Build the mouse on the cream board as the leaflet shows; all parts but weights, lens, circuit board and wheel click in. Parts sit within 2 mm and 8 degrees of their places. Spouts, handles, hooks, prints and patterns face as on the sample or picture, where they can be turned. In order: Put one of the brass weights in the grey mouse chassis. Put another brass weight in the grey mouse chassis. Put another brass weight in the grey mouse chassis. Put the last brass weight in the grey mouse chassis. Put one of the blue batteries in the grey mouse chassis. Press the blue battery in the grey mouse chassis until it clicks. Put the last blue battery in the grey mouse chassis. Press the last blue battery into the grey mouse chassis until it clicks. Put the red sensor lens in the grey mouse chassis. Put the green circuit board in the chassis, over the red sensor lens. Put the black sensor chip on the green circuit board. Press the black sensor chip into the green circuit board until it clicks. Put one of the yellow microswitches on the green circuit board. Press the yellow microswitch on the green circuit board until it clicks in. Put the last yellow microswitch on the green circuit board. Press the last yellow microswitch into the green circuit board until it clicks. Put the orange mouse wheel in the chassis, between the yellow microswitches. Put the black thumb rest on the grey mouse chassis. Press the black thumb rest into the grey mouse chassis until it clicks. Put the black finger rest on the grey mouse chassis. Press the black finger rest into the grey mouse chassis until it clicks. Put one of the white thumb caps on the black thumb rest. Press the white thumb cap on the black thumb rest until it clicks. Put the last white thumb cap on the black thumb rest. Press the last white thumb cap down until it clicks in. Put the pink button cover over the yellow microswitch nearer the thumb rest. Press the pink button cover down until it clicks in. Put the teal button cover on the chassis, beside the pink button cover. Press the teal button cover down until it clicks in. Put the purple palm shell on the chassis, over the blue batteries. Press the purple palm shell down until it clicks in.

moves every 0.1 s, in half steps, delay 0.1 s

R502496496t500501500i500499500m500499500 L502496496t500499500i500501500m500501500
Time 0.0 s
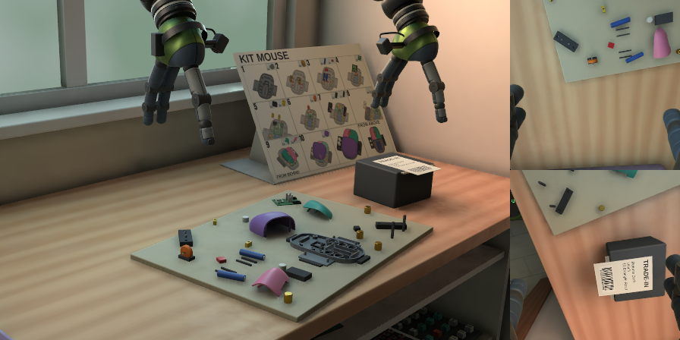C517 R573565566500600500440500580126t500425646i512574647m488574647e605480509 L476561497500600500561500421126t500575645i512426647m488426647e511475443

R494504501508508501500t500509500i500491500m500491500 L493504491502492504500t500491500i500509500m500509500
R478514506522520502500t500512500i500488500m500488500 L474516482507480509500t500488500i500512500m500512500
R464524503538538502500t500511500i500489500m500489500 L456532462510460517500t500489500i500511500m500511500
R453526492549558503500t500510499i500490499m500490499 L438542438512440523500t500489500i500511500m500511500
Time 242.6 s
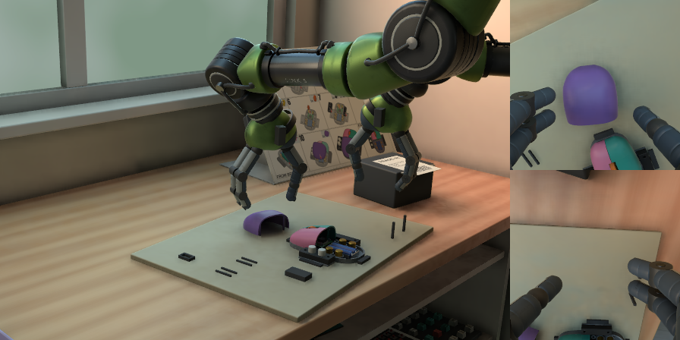C517 R560595550500600500588500453062t500460646i512539647m488539646e662533540 L510601536499600502591500542074t500546646i512455647m488455647e560526474

hold
L500500498
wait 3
L492510505498494500500
L485522509498490500500
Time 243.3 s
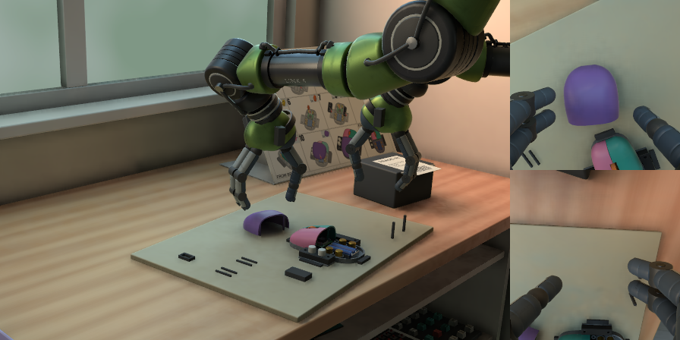C517 R560595550500600500588500453062t500460646i512539647m488539646e662533540 L509601536499600502591500542074t500546646i512455647m488455647e560526474

L485536509
L490544505
L496540502502498500500
L500528500
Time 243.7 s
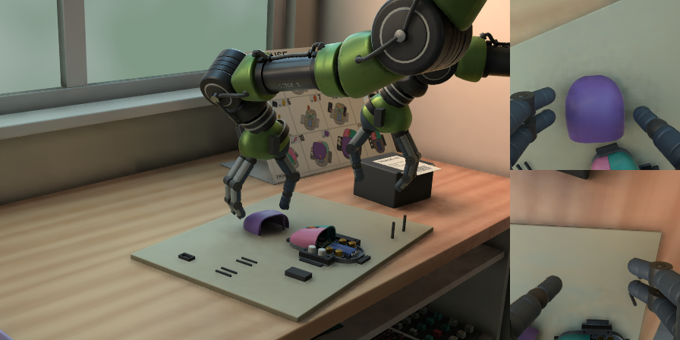C517 R560595550500600500588500453062t500460646i512539647m488539646e662533540 L507606537499600501589501546074t500546646i512455647m488455647e556524477

L502514500
L502504498500500500500
hold
hold
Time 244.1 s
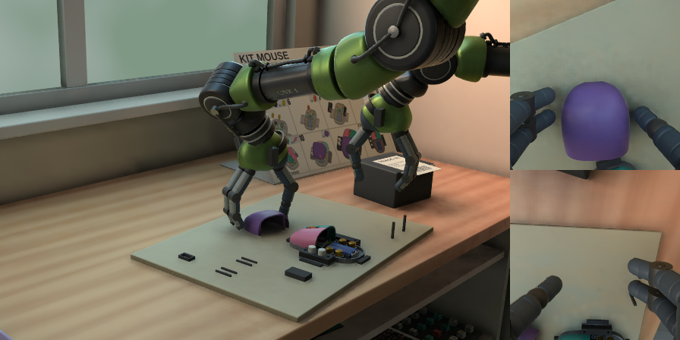C517 R560595550500600500588500453062t500460646i512539647m488539646e662533540 L507610538499600502588500547074t500546646i512455647m488455647e555523478

hold
Lt500496500i500504500m500504500
Li500510500m500510500
Lt500495500
Lt500495500i500505500m500505500
Lt500499500i500503500m500500499
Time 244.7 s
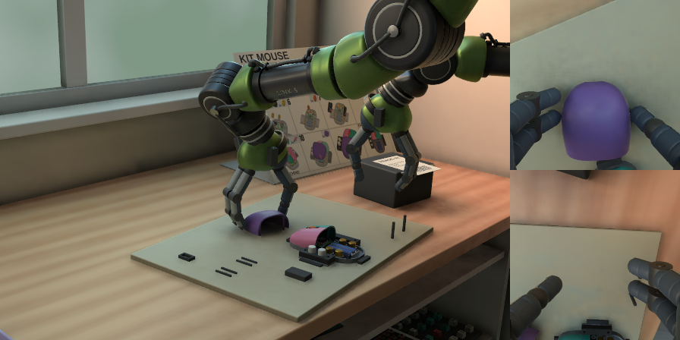C517 R560595550500600500588500453062t500460646i512539647m488539646e662533540 L507610537499600502588500547063t500542646i512462647m488462647e555523478

Lt500497499m500502499
Lt500496499i500503499m500505499
L502498500
Lt500496500i500503500m500506500
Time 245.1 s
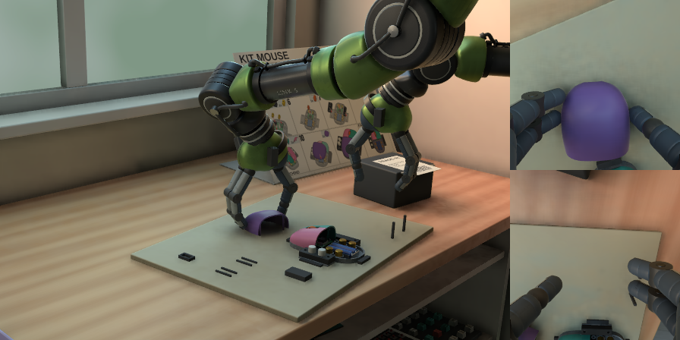C517 R560595550500600500588500453062t500460646i512539647m488539646e662533540 L507610537499600502588500547060t500541645i512465647m488461646e555523478

Lt500496500i500502500m500507500
hold
hold
hold
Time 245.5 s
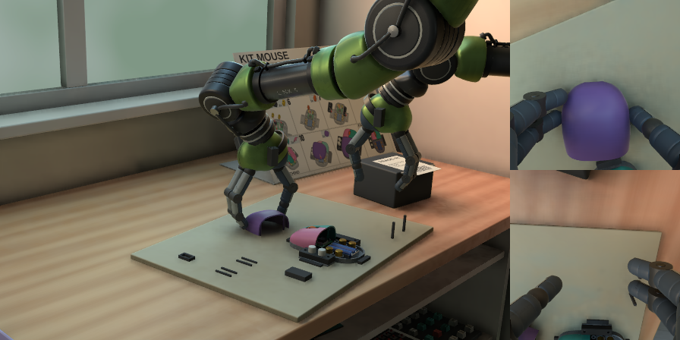C517 R560595550500600500588500453062t500460646i512539647m488539646e662533540 L507610538499600502588500547059t500540645i512466646m488462647e555523478

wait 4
L502490500
L502476500
L502448500502500504500
L506424495507506507500
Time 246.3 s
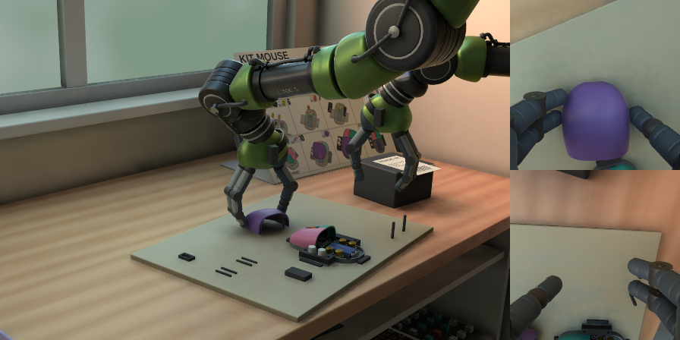C517 R560595550500600500588500453062t500460646i512539647m488539646e662533540 L507609538499600502588500547059t500540645i512466646m488462647e555523478

L517424486511528515500
L528440475514552521500
L537466468513572527500
L539484466511580531500
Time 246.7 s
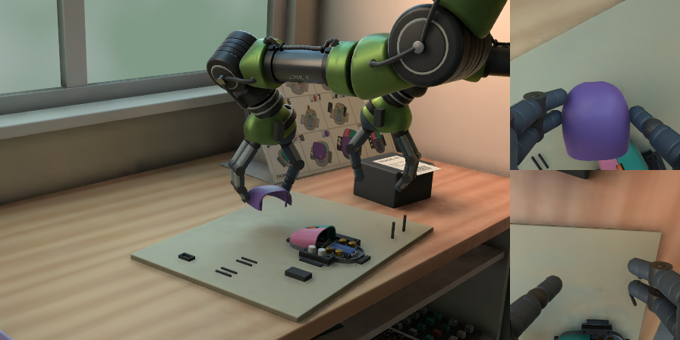C517 R560595550500600500588500453062t500460646i512539647m488539646e662533540 L509597536492599508594505534059t500540645i512466646m488462647e563527472

L541496466507584535500
L543500466503584536500
L543500464497584534500
L543500464493584533500
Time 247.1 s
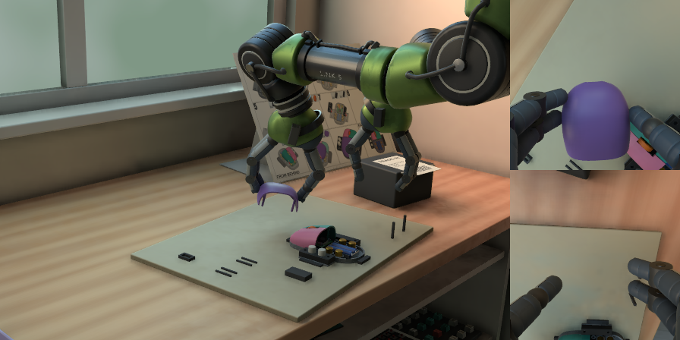C517 R560595550500600500588500453062t500460646i512539647m488539646e662533540 L515595531479596521596524487059t500540645i512466646m488462647e574531464

L541500464487586529500
L543500466483586528500
L541498466478586524500
L541498466476584522500
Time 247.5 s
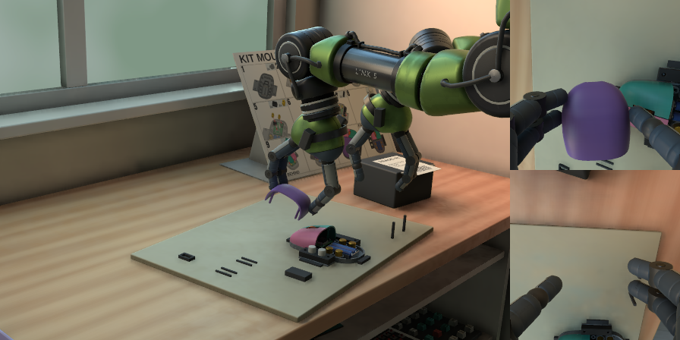C517 R560595550500600500588500453062t500460646i512539647m488539646e662533540 L522595524474593527571538440059t500540645i512466646m488462647e583533457

L541498466474584521500
L541500466471584517500
L541498466469586511500
L539498466469586507500
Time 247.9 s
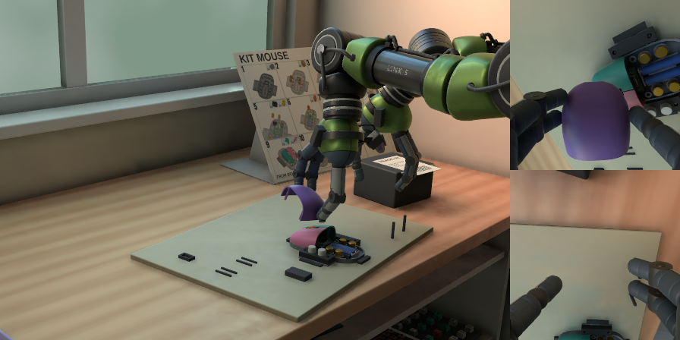C517 R560595550500600500588500453062t500460646i512539647m488539646e662533540 L529595519476594526526532409059t500540645i512466646m488462647e589533451

L539498466466584499500
L535498471465582493500
L535500471465582489500
L535502471466582485500
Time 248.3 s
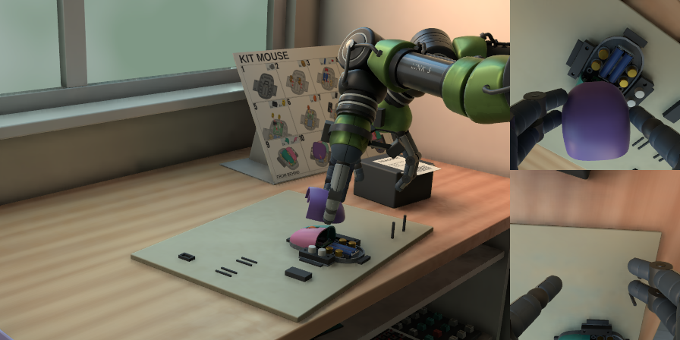C517 R560595550500600500588500453062t500460646i512539647m488539646e662533540 L536595513487598517476513404059t500540645i512466646m488462647e591533446

L532516473470574479500
L526532479474562476500
L517550486480540482500
L509558493
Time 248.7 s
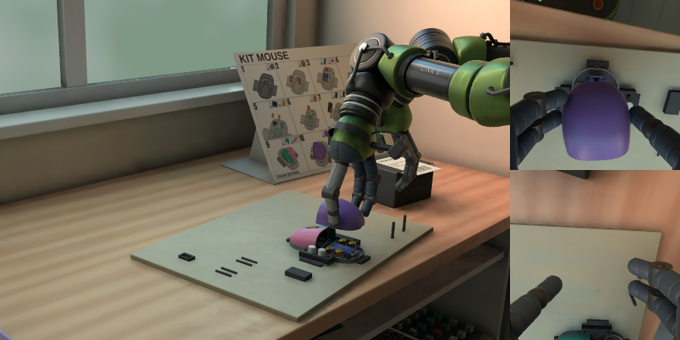C517 R560595550500600500588500453062t500460646i512539647m488539646e662533540 L542598508502600500436502423059t500540645i512466646m488462647e591533445

L504544498496506496500
hold
hold
hold
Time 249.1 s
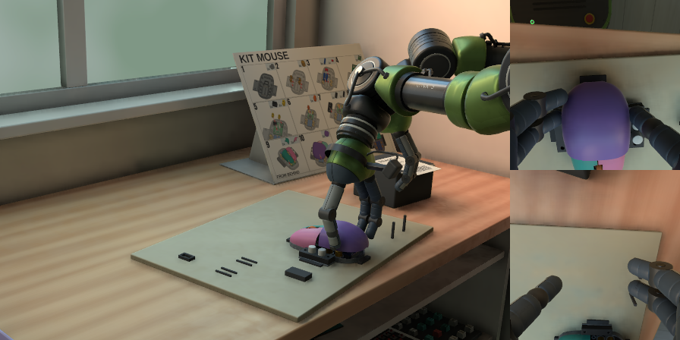C517 R560595550500600500588500453062t500460646i512539647m488539646e662533540 L543606507507600495430501429059t500540645i512466646m488462647e590533447

L498502502502498504500
L494506505505500506500
L494508505505500506500
L498510502
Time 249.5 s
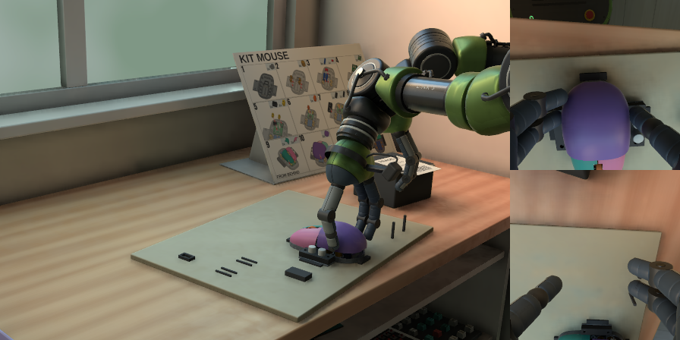C517 R560595550500600500588500453062t500460646i512539647m488539646e662533540 L542606508505600496430501429059t500540645i512466646m488462647e590533447

L500512500
L502510500
L502506500
hold
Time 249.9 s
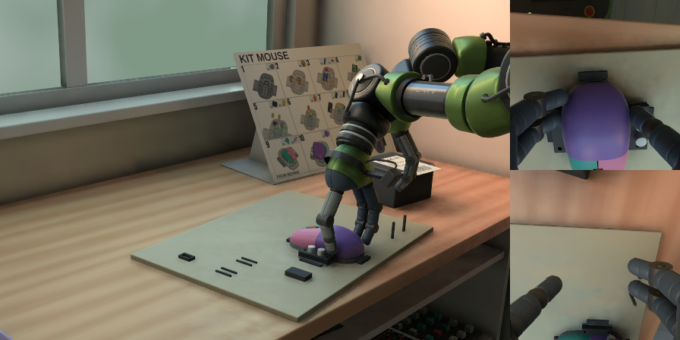C517 R560595550500600500588500453062t500460646i512539647m488539646e662533540 L542608508504600497430501429059t500540645i512467646m488462647e590533447

hold
Lt500497500m500504500
Lt500499500m500501500
Lt500501500i500499500m500499500
Lt500502500i500497500m500498500
Lt500504500i500496500m500497500
Lt500504500i500496500m500496500
Li500497500
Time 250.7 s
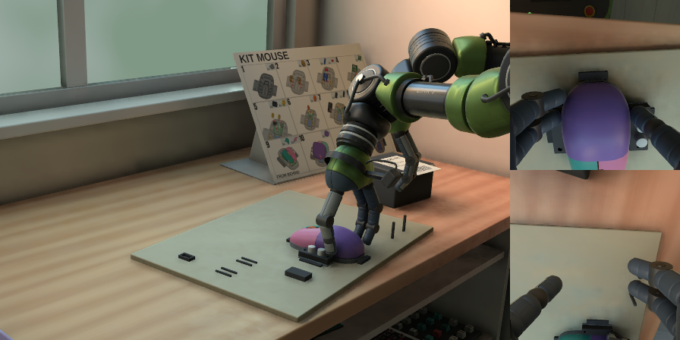C517 R560595550500600500588500453062t500460646i512539647m488539646e662533540 L542609508504600497430501429064t500543645i512464646m488461647e590533448

Lt500499500m500496500
Lt500499500
Lm500497500
L502498500m500497500
L502488500
L502476502500500502500m500497500
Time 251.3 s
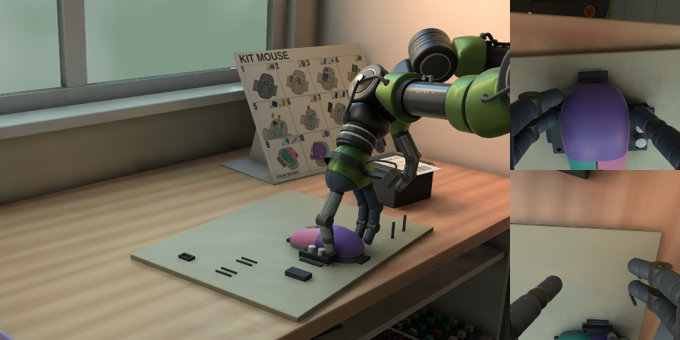C517 R560595550500600500588500453062t500460646i512539647m488539646e662533540 L542609508504600497430501429067t500544645i512462646m488457647e590533448

L509454513502500504500i500496500m500499500
L519442530m500501500
L528456546505500506500i500496500m500502500
L526478542
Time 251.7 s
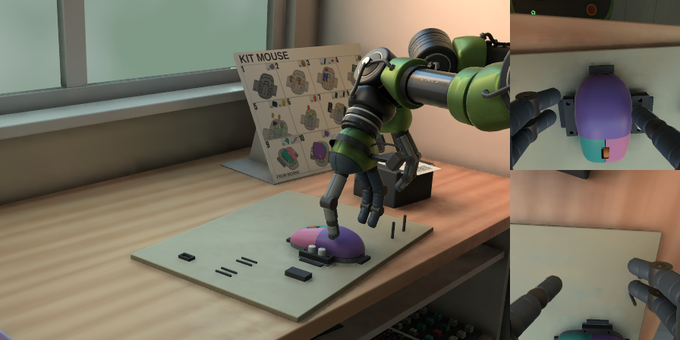C517 R560595550500600500588500453062t500460646i512539647m488539646e662533540 L543601511502600498430500429069t500544645i512459646m488456647e590533447

L517496527
hold
hold
hold
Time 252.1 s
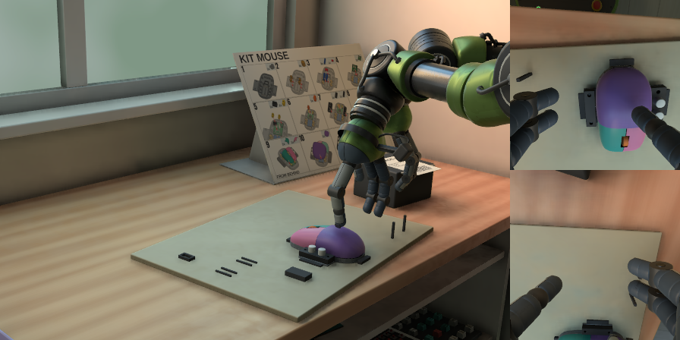C517 R560595550500600500588500453062t500460646i512539647m488539646e662533540 L546600516501600499430500429069t500544645i512458646m488457647e589533449

R522488524t500496500i500504500m500504500
R541478550t500491500i500509500m500509500
R552472565 L507500505
R546474562 L511502511502500502500
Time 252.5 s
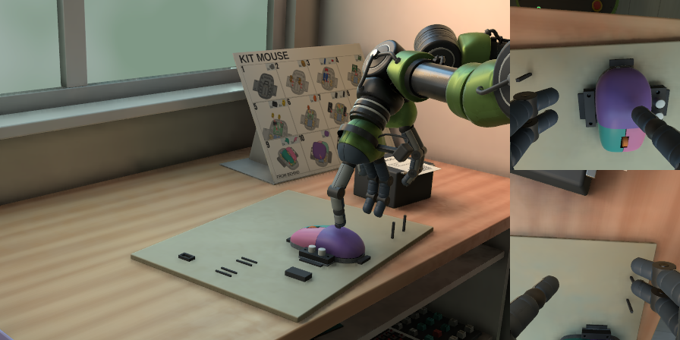C517 R564593555500600500588500453072t500455646i512544647m488544647e665533539 L546600516501600499430500429069t500544645i512458646m488457647e589533449

R532482541 L511502511
hold
hold
hold
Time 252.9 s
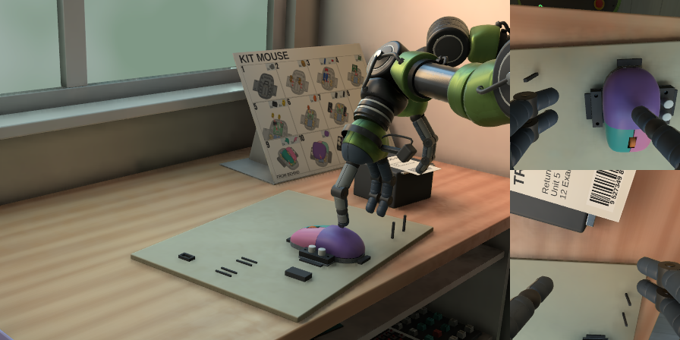C517 R569590562500600499588500453079t500451646i512548647m488547646e669532537 L547600518500600500430500429069t500544645i512458646m488457647e589533450

hold
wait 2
R500498498
hold
hold
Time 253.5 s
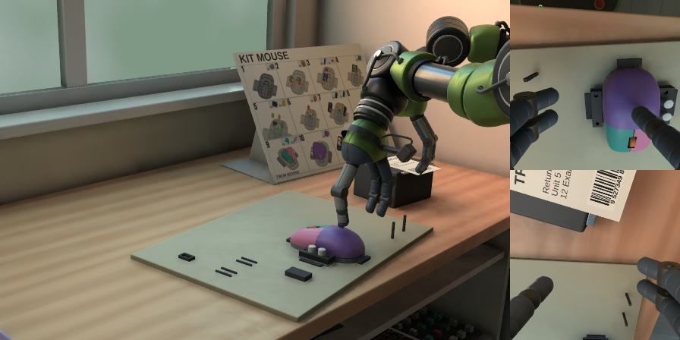C517 R569590562500600500588500453079t500451646i512548647m488548646e669532537 L547600518500600500430500429069t500544645i512458646m488457647e589533450

hold
L502504500
L502510500
L502516500
L502518500
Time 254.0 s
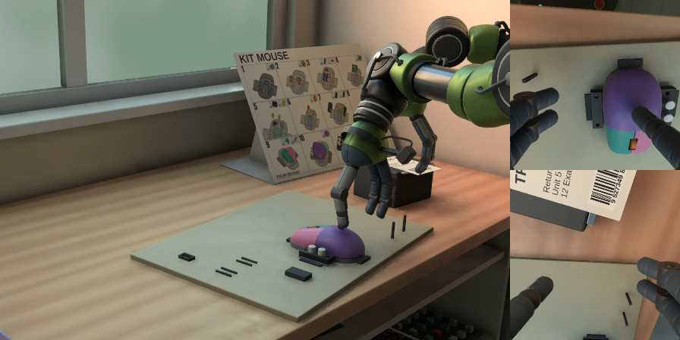C517 R569590562500600500588500453079t500451646i512548647m488548646e669532537 L547601518500600500430500429069t500544645i512458646m488457647e589533450

L502518498
L502522498
L502526498
L502530498t500499501
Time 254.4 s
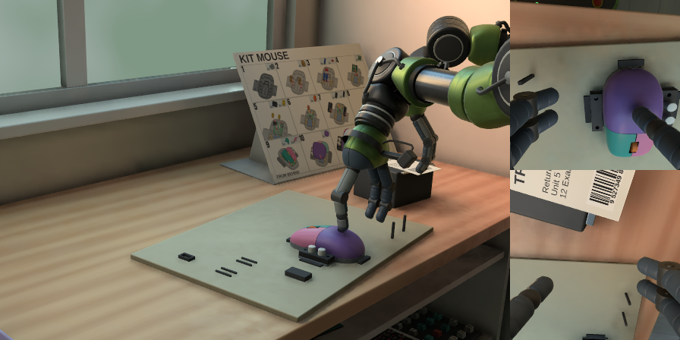C517 R569590562500600500588500453079t500451646i512548647m488548646e669532537 L547603518498600499430498429069t500544644i512458646m488457647e589533451

hold
L502526496t500498502
L500514496
L500500496t500498503
